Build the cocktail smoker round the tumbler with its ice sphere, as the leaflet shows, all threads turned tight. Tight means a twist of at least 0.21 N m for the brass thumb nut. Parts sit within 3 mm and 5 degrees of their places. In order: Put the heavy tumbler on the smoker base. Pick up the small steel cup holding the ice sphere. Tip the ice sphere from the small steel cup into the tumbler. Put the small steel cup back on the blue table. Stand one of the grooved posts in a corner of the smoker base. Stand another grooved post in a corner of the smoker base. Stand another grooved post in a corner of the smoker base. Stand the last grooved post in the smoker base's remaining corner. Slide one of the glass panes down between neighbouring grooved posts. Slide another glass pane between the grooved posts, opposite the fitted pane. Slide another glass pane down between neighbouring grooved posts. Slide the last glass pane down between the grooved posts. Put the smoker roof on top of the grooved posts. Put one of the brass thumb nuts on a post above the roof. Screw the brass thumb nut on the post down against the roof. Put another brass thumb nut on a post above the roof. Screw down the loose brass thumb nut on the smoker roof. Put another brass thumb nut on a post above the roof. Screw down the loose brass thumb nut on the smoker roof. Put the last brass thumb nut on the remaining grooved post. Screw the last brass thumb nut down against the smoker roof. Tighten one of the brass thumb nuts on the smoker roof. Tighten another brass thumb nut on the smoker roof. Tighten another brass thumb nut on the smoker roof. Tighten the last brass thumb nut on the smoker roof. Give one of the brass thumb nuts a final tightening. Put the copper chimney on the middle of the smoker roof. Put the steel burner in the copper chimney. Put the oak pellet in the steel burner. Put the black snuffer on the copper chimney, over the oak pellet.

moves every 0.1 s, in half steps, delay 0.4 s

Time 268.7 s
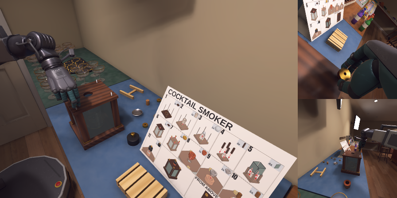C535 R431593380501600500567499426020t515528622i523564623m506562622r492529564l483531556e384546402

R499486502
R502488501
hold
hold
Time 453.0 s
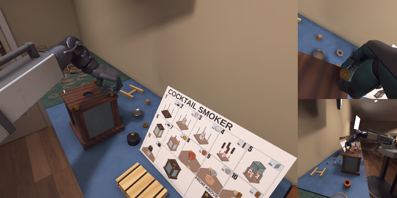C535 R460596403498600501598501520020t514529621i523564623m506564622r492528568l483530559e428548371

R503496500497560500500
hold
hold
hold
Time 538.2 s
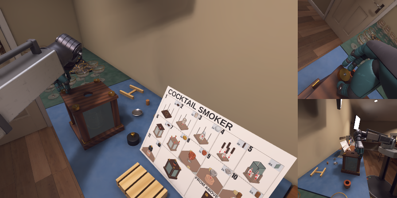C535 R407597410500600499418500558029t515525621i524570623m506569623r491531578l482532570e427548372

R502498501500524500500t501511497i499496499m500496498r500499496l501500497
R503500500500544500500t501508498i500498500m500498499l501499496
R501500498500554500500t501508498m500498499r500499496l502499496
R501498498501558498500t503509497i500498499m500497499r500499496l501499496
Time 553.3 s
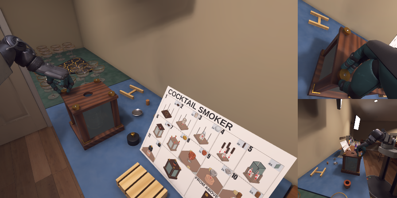C535 R408597409500600500595500531019t513528622i523563623m506562623r492529564l483531556e385548371

R502500501502510501500
R503500502500510500500
R502498504499506502500
hold
hold
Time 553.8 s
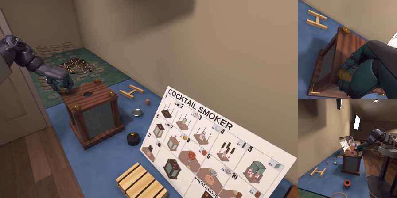C535 R408597409500600501596500529019t514528622i523563623m506561622r492529564l483531556e385548372

R503500500500500500500
hold
Ri498480494m499487494
hold
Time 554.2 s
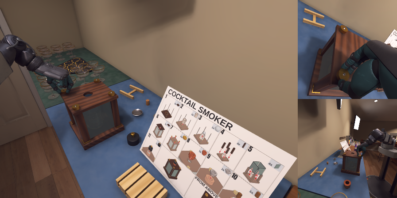C535 R408597409499600500597500526019t514528622i523563623m506561622r492529564l483531556e385548373

R503500500500500500500
hold
Rm499490495
hold
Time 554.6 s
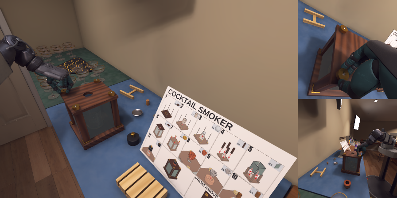C535 R408597409500600500597500526018t515529621i525563623m506560622r492529564l483531556e385548372

Rt507522492i496485496m500493497
Rt502506498i499496499m501498499r500500499
Rt500499500i500501500m501501500r500500501l501500500
Rr499500500l500500499
Rt501500500i500501500m500501500r500500499l499500500
Rt501500500m500501500r500500499l500500501
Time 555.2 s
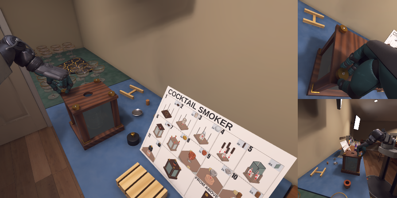C535 R408597408500600500596500526018t515528622i526564623m505559622r492529564l483531556e385548372

Rt501497499i500503500m500504500l500500501
Rt501494500i499507500m500509500r500500503l500500502
Rt501494500m500512501r500501507l500500508
Rt500497501i498505500m500508501r500501506l501499509
Rt499501501m500503501r499502508l500501507
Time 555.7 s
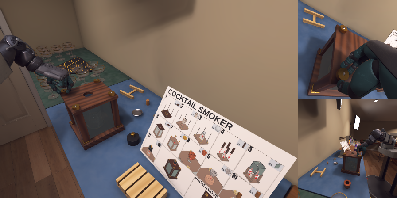C535 R408597409500600500597500526023t515526622i526566623m506562622r492529564l483531556e385548372

Rt499502500i499500500r499502506l500501503
Rr499501506l500501503
Rr500501503
Rr500500502l500501505
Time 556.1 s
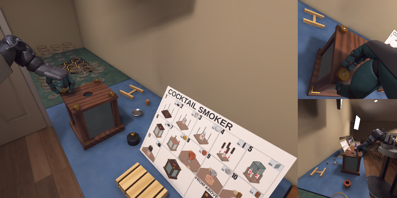C535 R408597409500600500597500526037t515521622i524573623m506573623r492530572l483530564e385548372

R503494500t500498500i500502500m501502500
R503474502t500496500i500504500m501504500
R506458499502496501500
R516464482500484500500t500498500
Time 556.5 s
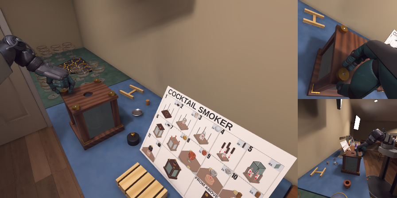C535 R408597409500600500597500526035t515523622i524572623m506572623r491531577l482531567e385548372

R529480465500472500500
R538492456500464500500
R538500456500462500500
R537502455500462500500
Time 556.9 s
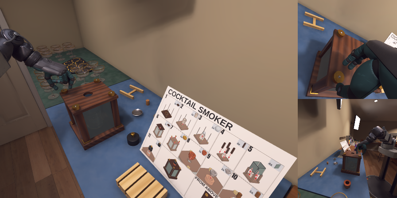C535 R409590408500600501595500531042t515519622i524576623m507576623r491531578l482532570e386543370

R537502455500462500500
R537502455500462500500
R539504455500462500500
R539504455498464499500
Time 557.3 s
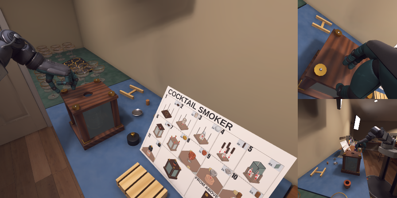C535 R417589398500600501583500556042t515519622i524576623m507576623r491531578l482532570e396543354

R538504456498464499500
R534506458500464500500
R531512463500470500500
R520528477500482500500
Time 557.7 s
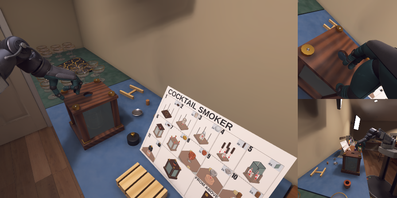C535 R424590388500600500563500577042t515519622i524576623m507576623r491531578l482532570e407544339

R510538493499492502500
R506526499
hold
hold
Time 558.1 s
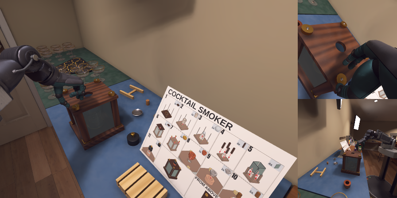C535 R430593381500600500545500589042t515519622i524576623m507576623r491531578l482532570e416547329

Rt500501500i500498500m500499500
R503500500500496500500t500504500i500496500m500496500
R503500500500490500500t501507499i499495500m499496499r500500499
R504500498500488500500t500501500i500498500m500498500
R504498498500490500500t500501500i500498500m500498500
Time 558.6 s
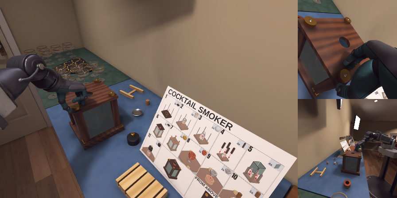C535 R430597380500600500544500590042t515519622i524576623m507576623r491531578l482532570e417549329

Ri500501500m500499500
hold
Ri500501500
hold
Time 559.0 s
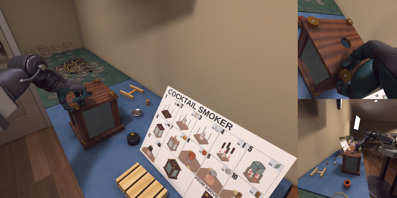C535 R430597380500600500538500592034t515523621i524572623m506573623r491531578l482532570e418549329

Rt500501500i500497500m500499500
R503502500t500504500i500493500m500495500
hold
Rt500504500i500493499m500495500
Rt500504500i500493499m500495500
Rt500501500m500495500
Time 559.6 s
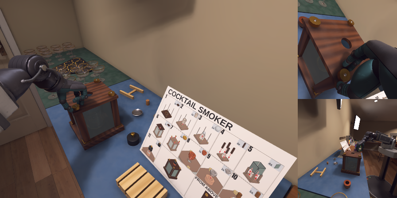C535 R430597380500600500537500593031t515524622i524570623m506570623r491531578l482532570e418549329

Rt500499500i500501500m500495500
Rt501511497i499496499m500496498r500500498l501500500
R504500498500502500500t502523492i498490498m499491496r500499496l501500497
R504500498500506500500t502524491i498489497m499490495l501499496
R504500501500512500500t502521492r500499496l501499496
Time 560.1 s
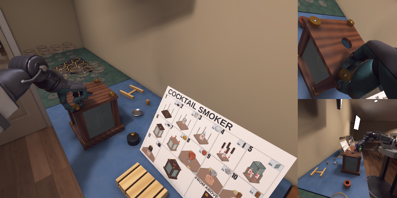C535 R430597380500600500537500593023t515526622i524564623m506564623r491531578l482532570e418549329

R504500501500518500500t502521493i498488497m500489496r500499496l501499496
R504500501500522500500t503525490i498487496m500488495r500499496l501500496
R504500501500522500500t504528489i498485496m500487495r500499496l501500496
R506500499500522500500m500487494r500499496l501500496
R506500499500524500500t505529488m500486494r500499496l501500496
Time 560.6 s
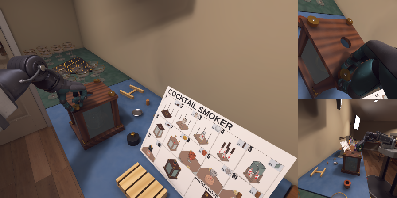C535 R430597380500600500543500590019t515529621i524563623m505563622r491530574l483531565e417549329

R504500501500524500500t505530486i497485495m499485493r500499496
R504500501500522500500r500499496l500500498
R504500498500522500500t506531486r500500496
R506500499500524500500
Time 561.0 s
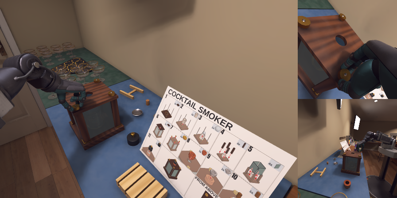C535 R430597380500600500558500582019t514529622i525562623m506563623r492529570l484531560e413549331

R504500501500524500500
R504498501500524500500
R506500499500522500500t507530486r500500497
R506500499500516500500
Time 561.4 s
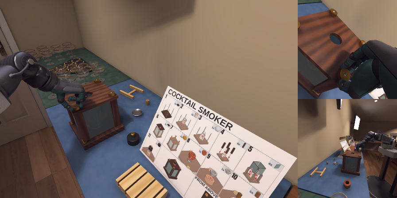C535 R430597380500600500571500571018t514529621i525562623m506563623r492528566l483531557e410549333

R506498499499512502500
R506500499499510502500
R506500499498508499500t509530486i496484495r500501498
R506498499498508499500
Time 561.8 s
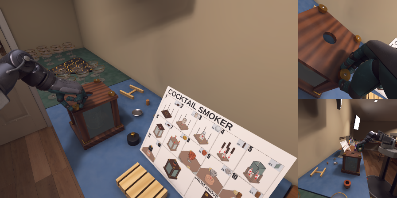C535 R430597380500600501581500558018t513529622i525562622m506563623r492528565l483531557e408549336

R506500499500508500500
R506500499500508500500
R506498499500508500500
R504500501500508500500
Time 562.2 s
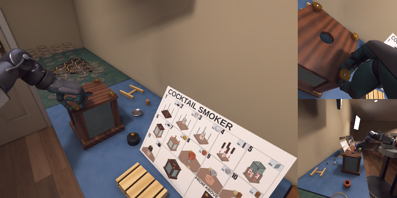C535 R430597380500600500585500553018t513529622i525562623m506563622r492529564l483531557e407549337

R504500501500508500500
R506498499499508502500
R506500499499510502500
R506500499500510500500
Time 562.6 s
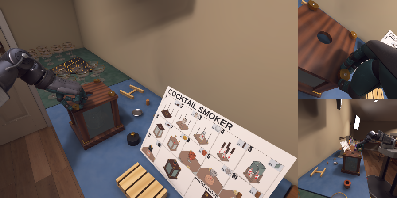C535 R431597380500600500588500548018t514529622i525562623m506563622r492529564l483531557e406549338

R504498498500508500500
R504500498500508500500t510531486
R506500499500508500500
R503500500500500500500
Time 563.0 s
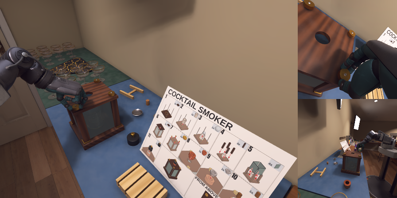C535 R431597380500600500590500543018t513529622i525561623m506563622r492529564l483531557e405549340

hold
hold
hold
hold
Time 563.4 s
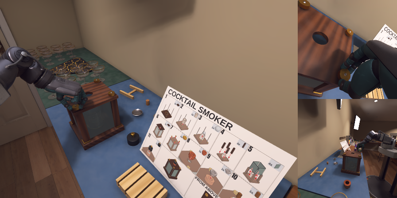C535 R431597380500600501592500539018t514529622i525562623m506563622r492529564l483531557e405549340

Rt510531486i496483495
R504500498500506500500
R507500498500514500500
R507500498500518500500
R507500498500520500500
R507500498500520500500
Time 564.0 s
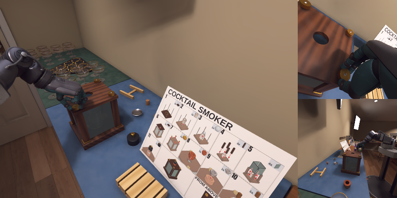C535 R431597380500600501592500540018t514529622i525562623m505563622r492529564l483531557e405549340

R505500496499520502500
R505500496499514502500
R503500500500500500500
hold
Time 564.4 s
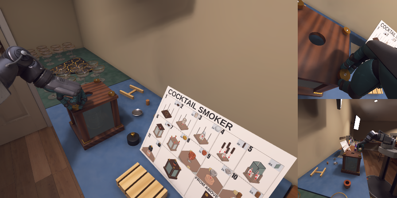C535 R431597380500600501596500529018t514529622i525561623m506563622r492529564l483531557e404549343

hold
Rt511531485i496482494m500486494
hold
hold
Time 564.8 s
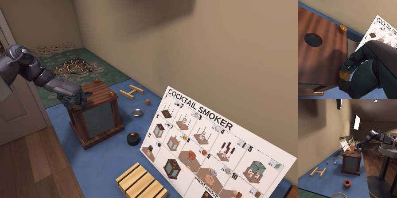C535 R431597380500600501597500524018t514529622i525561623m506563622r492529564l483531557e404549344

hold
R506500499500506500500
R507500498500514500500
R507500498500514500500
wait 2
R503500500500500500500
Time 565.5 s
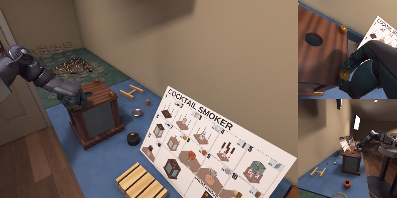C535 R431597380500600501598500522019t515529622i525561623m506563622r492529564l483531557e403549345

hold
hold
hold
R503500500500500500500
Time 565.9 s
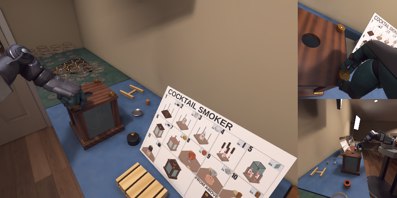C535 R431597380500600501598500519019t515528622i526561623m506563622r492529564l483531557e403549345

hold
Rt512532485i495481493m499487494
hold
R503500500500500500500
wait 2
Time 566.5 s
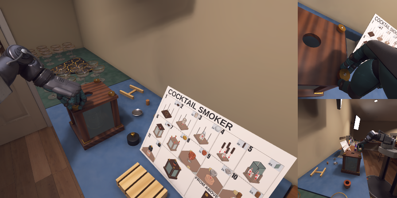C535 R431597380500600501598500520019t515528622i525561623m506563622r492529564l483531557e403549345

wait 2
Rt506517494i497490497m500493497r500500499
Rt500499500i500499500m500499500r500500501l500500501
Ri500501500m500501500r499500500l499500500
Rr500500499l500500499
Rt501500500i500501500m500501500r500500499l501500500
Rt501500500m500501500l501500500
Rt501496500i500507500m500505500r500500501l500500501
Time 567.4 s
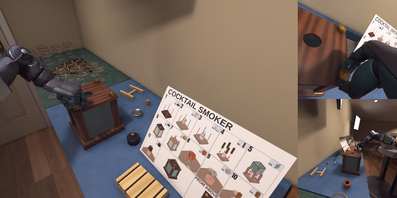C535 R431597380500600501598500520021t515527622i525563623m506564623r492529565l483531557e403549344

Rt501494500i500513500m500507500r499501507l500500506
Rt500496500i499511500r499501506l500499507
Rt500499500i499504499l500501507
Rt500501500i498497499r500501503l500501504
Rr500501503l500501503
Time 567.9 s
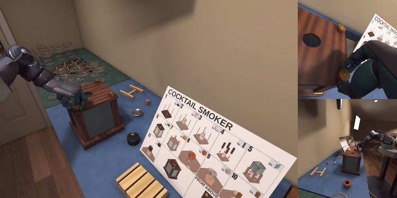C535 R431597380500600501598500520031t515523622i526570624m506569623r492529566l483531558e403549345

Rt500501500r500501503
Rr500501503l500501502
Rr500501503l500501502
Rr500500503l500501505
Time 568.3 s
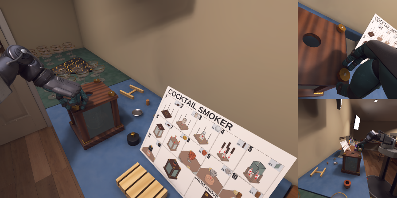C535 R431597380500600501598500520035t515522622i524573623m506572623r492530573l482531564e403549345

hold
R504488501499504502500t500497500i500504500m500504500
R506468499499506502500
R520458510500498500500
R543464530500486500500
R564474548500478500500
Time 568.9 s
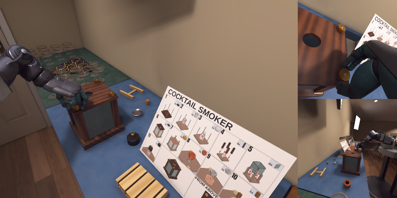C535 R431597380500600501598500519034t515522622i523572623m506572623r492531578l482532569e403548345

R575484560500472500500
R582490564500470500500
R583490566500470500500
R576504558500472500500
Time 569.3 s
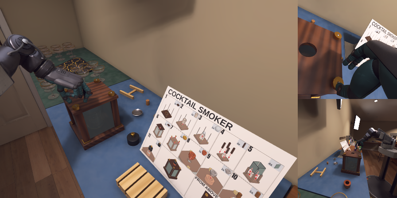C535 R437589384500600501597500524041t515520622i523576623m506576623r492531578l482532570e410542349

R562528547501478498500
R540546530501486498500
R520550513
R507538500
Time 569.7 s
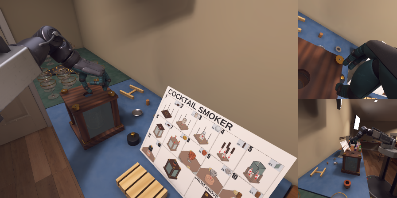C535 R453586398499600500589501545041t515520622i523576623m506576623r492531578l482532570e427540359

R501516498
hold
R503500500
hold
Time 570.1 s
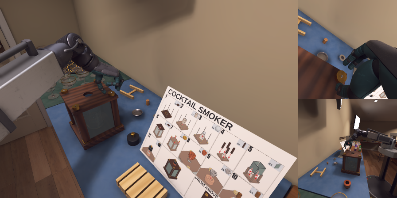C535 R460596403499600499585501552041t515520622i523576623m506576623r492531578l482532570e432548361

hold
Rt500503500i500498500m500498500
Rt500506500i500495500m500495500
Rm500495500
R501500498t500505500i500495500m500495500
Rt500504500i500495500m500495500
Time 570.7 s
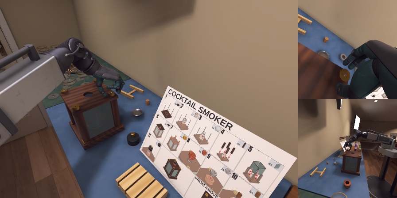C535 R460597403500600500585500552041t515520622i523575623m506576623r492531578l482532570e432548361

Rt500504500i500495500m500495500
Rt500504500i500495500m500495500
Rt500499500i500495500m500495500
Ri500495500m500495500
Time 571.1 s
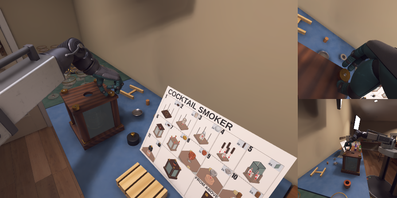C535 R460597403500600500585500552028t515526622i523569623m506569623r492531578l482532570e432548361

R503500500500506500500t500506498i500497499m500497499
R503500500500512500500t501519494i499492498m500492496r500499497l501500498
R503500500500518500500t503530488i498486496m499487493r500499496l501499496
R503498500500522500500t504532487i497484495m499485493r500499496l502499496
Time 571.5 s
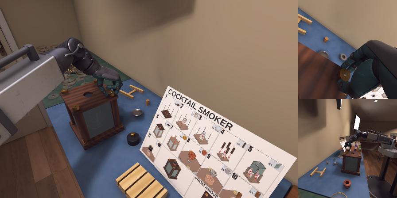C535 R460597403500600500585500552023t515526622i524564623m506565623r492531578l482532570e432548361

R504498498500522500500m499485493r500499496l501499496
R504498498500522500500t506531486r500499496l501500496
R504498498500522500500t507531486r500499496l501499496
R502498497500522500500t509531486r500499496l501500496
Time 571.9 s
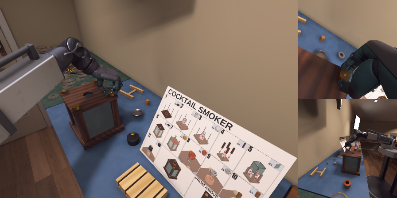C535 R460597403500600500591500541019t513529622i524562623m506564622r492530575l483531566e430548364

R504498495500518500500r500499496l501500496
R505498496500512500500
R505498496500508500500m499484493r500499496l500500498
R504498498500508500500
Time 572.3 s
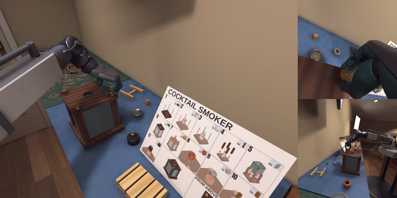C535 R460597403500600500596500526019t511529622i523562623m506564622r492529571l484530561e429548367

R504498498500510500500t510531486r500500496l500500498
R505498496498510499500
R505498496498508499500
R504498498500508500500
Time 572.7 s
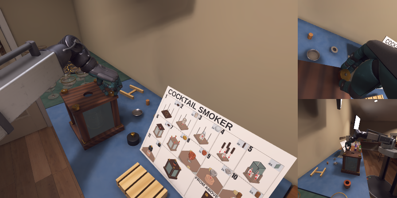C535 R460597403500600501598500520019t512529622i523562623m505564622r492528567l484531558e428548369

R504498495499508502500t510531485i498485495r500501498
R503500500500498500500
R503500500
hold
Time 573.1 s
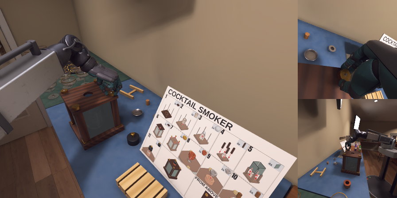C535 R460597403500600500599500514019t512529622i523562623m505564622r492528565l483531556e428548371

R503498500500500500500
Rt510531486i496484495
R504498501500504500500
R504498498500512500500
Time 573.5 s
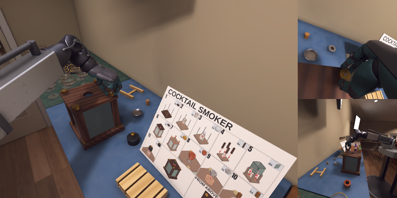C535 R460597403500600500599500515019t513530621i525563623m505564622r492529564l483531556e428548370

R504498498500518500500
R504498498500520500500
R504498498500520500500
R504498498500520500500
R504498498500516500500
hold
